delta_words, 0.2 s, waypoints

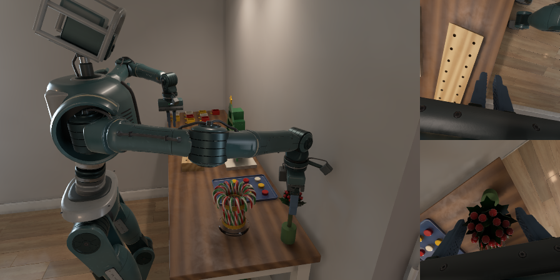R 241 520 698, 1 100 0, -20 1 -98, 84. L -192 443 1207, -2 100 0, -98 -2 -18, 12. Base. Camera 679, -1 40 92, 100 3 0

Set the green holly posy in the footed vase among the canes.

R right 0 tipaway 0 close 3 B500500500
